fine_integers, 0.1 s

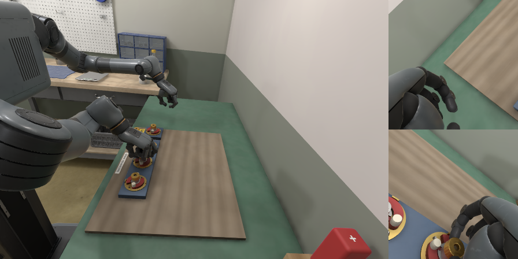R 435 42 49, 2 0 -100, 99 -11 2, 9, tips 14 29 107, 25 63 109, 6 45 63, -14 43 56. L 500 387 108, 0 0 -100, -96 29 0, 5, tips 17 -31 107, 25 -62 109, 6 -43 74, -13 -40 67. Base. Camera 558 -513 512, 9 86 -51, 99 -4 10
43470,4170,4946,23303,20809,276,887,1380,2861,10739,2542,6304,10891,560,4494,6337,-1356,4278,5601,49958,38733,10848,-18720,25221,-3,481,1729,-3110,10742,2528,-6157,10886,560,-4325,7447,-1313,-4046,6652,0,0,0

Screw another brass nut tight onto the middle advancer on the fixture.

43312,4034,5032,25953,17351,232,0,2054,4524,9957,2445,4648,9910,560,4496,6327,-1346,4282,5593,49916,38689,10891,-18729,25206,-31,499,1729,-3062,10790,2504,-6146,10879,560,-4327,7458,-1315,-4045,6663,-1,0,-1
